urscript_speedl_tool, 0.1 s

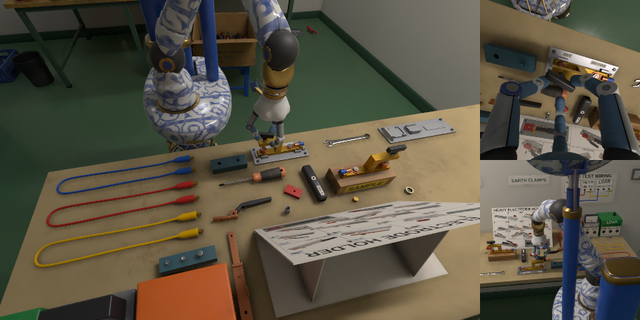R 85 479 469, -1 100 0, 100 1 -2, 38, tips 0 -27 147, 24 13 147, -23 14 146. Base. Camera 583, 1 78 62, 100 -1 0

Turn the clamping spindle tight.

speedl(in_tool([-0.013, -0.022, 0.001, -0.03, -0.02, 2.13]), a=5)
rq_move(188)
set_thumb([0.000, 0.000, 0.000])
set_index([0.000, 0.000, 0.000])
set_middle([0.000, 0.000, 0.000])
set_base([0.000, 0.000, 0.00])
